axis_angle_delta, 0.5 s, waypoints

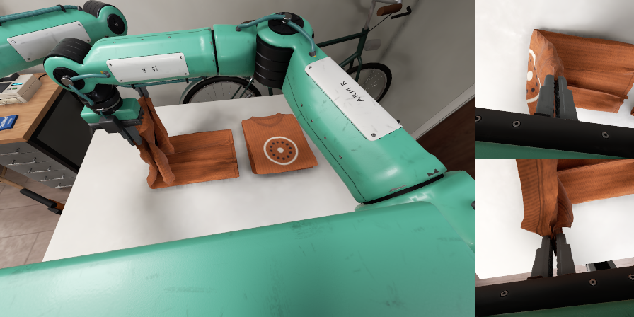R 480 232 272, 0 0 -100, 0 -100 0, 6. L 695 239 274, 0 0 -100, 1 -100 0, 4. Base. Head -9 56. Camera 127 -8 648, 55 -9 -83, -15 -99 0

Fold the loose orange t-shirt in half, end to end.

right position: 0.7 -0.1 0.0; rotation: 0.59 0.71 0.39 0.1; gripper: 0.4
left position: 0.5 0.0 0.0; gripper: 0.0
base: 0.0 0.0 0.0
